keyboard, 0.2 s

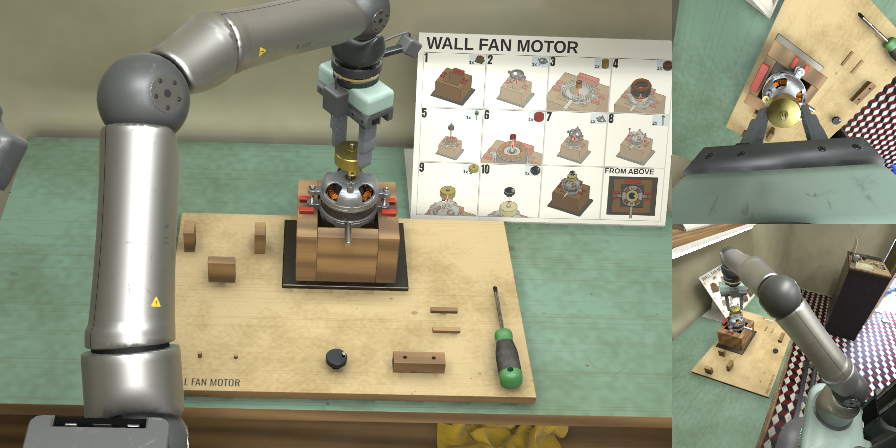R 63 962 1276, 0 100 0, 61 0 -79, 48. Base. Camera 1191, 3 65 76, 100 -4 0

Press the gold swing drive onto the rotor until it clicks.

> d1 f7 x10
